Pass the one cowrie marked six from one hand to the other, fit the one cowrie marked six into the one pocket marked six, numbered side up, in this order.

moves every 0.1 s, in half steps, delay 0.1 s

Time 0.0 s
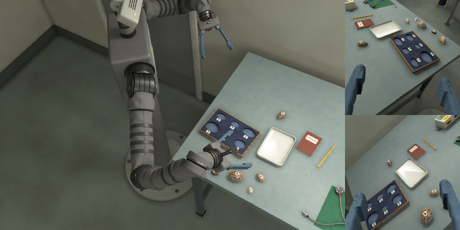C556 R532808416561561550542529414124e437828402 L522826554524558422403506475124e478839665

hold
R501502503 L509504494
R503504509499500502500 L522510486500498500500
R505508518498502503500 L543520471500494500500
R508510527495502504500 L563528456501492503500
R511514537494504506500 L581536444501490503500
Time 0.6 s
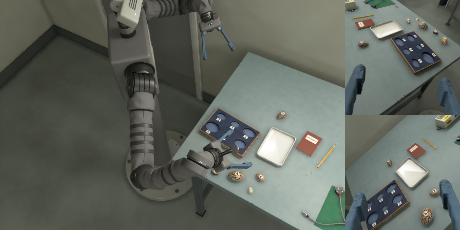C556 R532809418560562550541529414124e437828402 L526828552525558423404506474124e481840661

R515520546493504507500 L595544434501488503500
R517524557492504509500 L603548430501486503500
R519528566492504509500 L607550427501486503500
R521530569492504509500 L608550426501486503500e543514411
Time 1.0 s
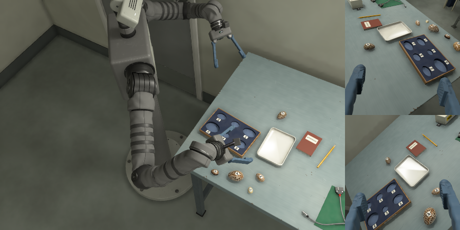C556 R535812425559567545538526411124e438828402 L540834542528559424405504468124e488842650

R521530572491506510500 L608550426501486503500
R520530574491506510500 L609550424501486503500
R522530575491506510500 L609550424501484503460
R521530577491506510500 L611550425501484503460
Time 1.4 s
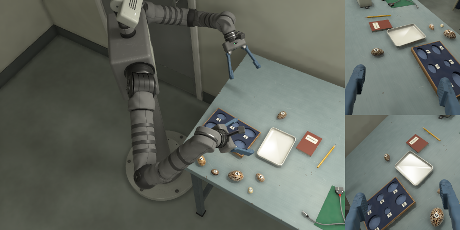C556 R538817437556573540534524409124e441826401 L557842530531560427407502462124e495843636

R522530575491506510500 L608550426501484503460
R522530575489504509500 L610550427500484500500
R520532574491504510500 L608552426500486500471
R520530571491504510500 L602560427500486500500
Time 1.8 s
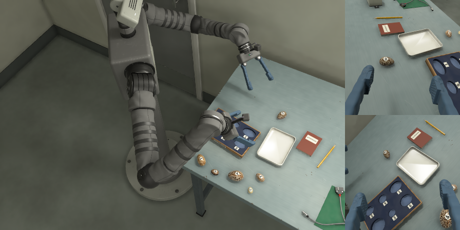C556 R542821448553578534530520407124e446819400 L574850518536561429411500455084e500841620

R519528566492504509500 L597568428502488501500
R517524557493504507500 L581576434500490500500e507494394
R514520548494504506500 L560582444500492500500e498502407
R510516538497504505500 L538578458
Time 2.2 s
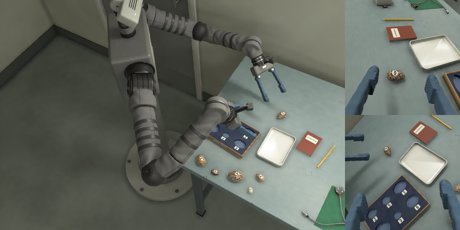C556 R545826458549582528527517405124e452809398 L589860507538562431413500451082e502839603

R509512530497502505500 L522564471
R505508521 L514542483
hold
R501502506500500500500
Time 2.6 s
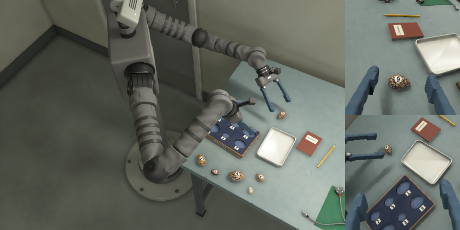C556 R546828463547584526525515404124e454802398 L593870502540562432414500449082e501840597

hold
R500500500
hold
hold
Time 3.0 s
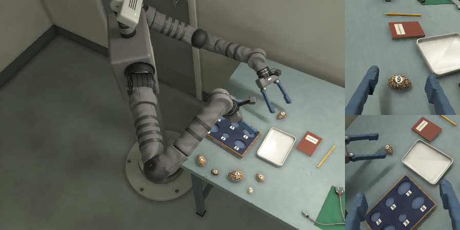C556 R546828463547584526525515404124e454802398 L593870502540562432414500449082e501840597

L501504498
L503512495
L505526489e502492489
L511540483e503490478
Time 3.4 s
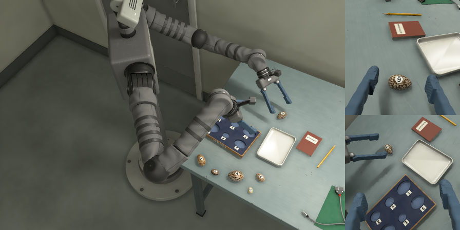C556 R546828463547584526525515404124e454802398 L593872501540562432414500449082e501840596

L513548480
L513550480
L511540481
L509532487
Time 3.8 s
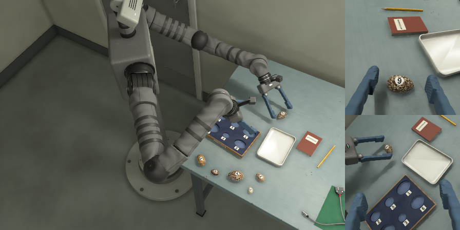C556 R546828463547584526525515404124e454802398 L595879498540562432414500449082e501838591

L506520492
hold
L501504498
L500502500500498500467
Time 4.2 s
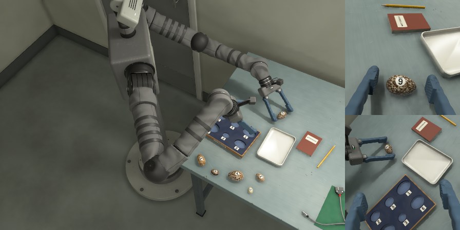C556 R546828463547584526525515404124e454802398 L596882497540561432414500449082e501838588

hold
hold
hold
hold
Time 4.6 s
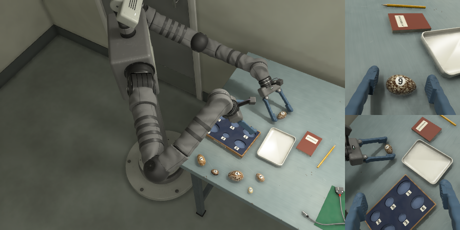C556 R546828463547584526525515404124e454802398 L596882497540561432414500448070e501838589

hold
hold
hold
R504504512499502502460 L497488501500502500500
R508510527495502504460 L491476499500504500500
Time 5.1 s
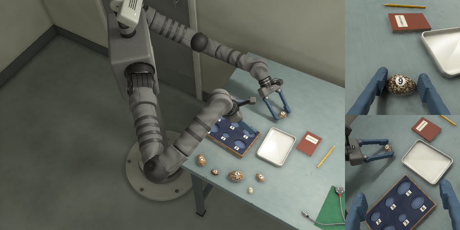C556 R546828464547584526525516404124e454802398 L596882497540562432414500449052e501838589

R516520552493504507460 L480452501501508498500
R521528572489506509500 L463436501500512500500
R526538590487508513500 L433434506500522500500
R529544607484508516460 L402444509500532500500
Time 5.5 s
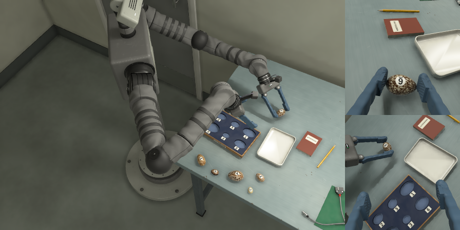C556 R549832473544588519521511403087e462778401 L591873497537562431412501453052e502838595

R532550618486508517461 L377462511500540500500
R534554624486508517500e651376633 L365476510499542502500e485530576
R533562623486508517500e650420639 L368486510501542503500e484528564
R534570614487506515500 L381492509501538503500
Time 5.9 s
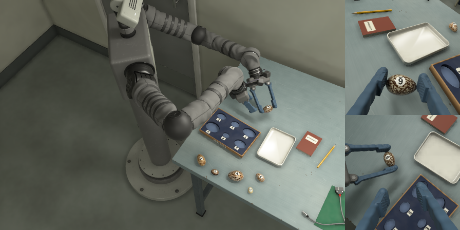C556 R555839490536593509515504401048e485754420 L572868499523562425404501472052e500843607

R527580588489504512500 L408494508501532503500
R523584559 L433498506499524502500
R516574530 L460498502
R511556512
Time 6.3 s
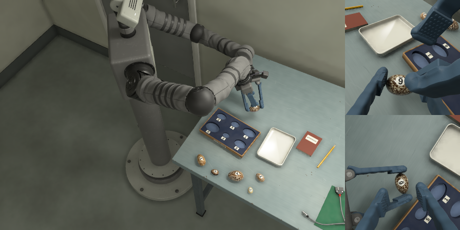C556 R559852502531595504513500401048e500753435 L560868500512562422401501486052e499845613

R507532504 L492500502
R502516501
hold
hold
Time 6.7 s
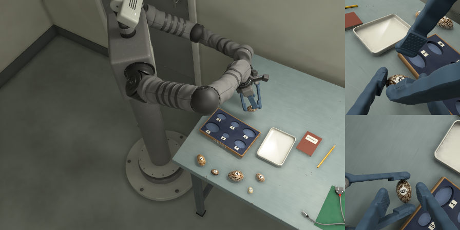C556 R559856502531595504513500401048e502754436 L558868500511562422401500487052e498845613

hold
R502508501
R504518501499498502500
R506536502499496502500
R509548501
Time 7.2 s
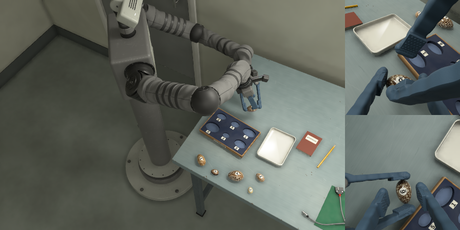C556 R560858502530595504514500401048e504755437 L558868500511562422401500487052e498845613

R509554501502496501500
R509552501
R506540502
R503528502500500500500
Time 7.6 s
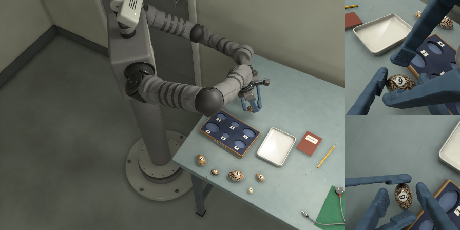C556 R561866503530595505516500401048e507760438 L558868500511562422401500487052e498845613

R502516501
hold
hold
R500502500500500500481
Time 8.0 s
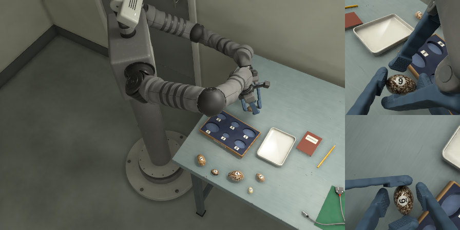C556 R561868503530595505516500401048e508761439 L558868500511562422401500487052e498845613

hold
hold
hold
hold
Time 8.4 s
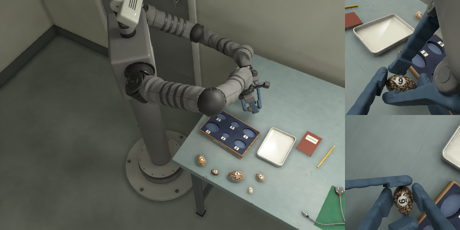C556 R561869503530595505516500401033e508761439 L558868500511562422401500487052e498845613

hold
hold
hold
L500500500500500500528
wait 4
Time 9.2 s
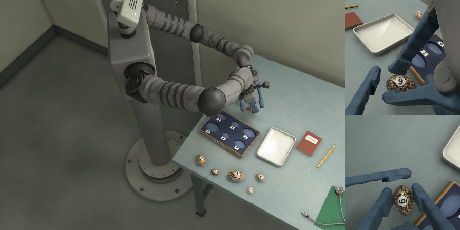C556 R561869503530595505516500401033e508761439 L558868500511562422401500487080e498845613

hold
L498500506
L498500518
R499500494500502500500 L495500540
R495500487500508500500 L491498567
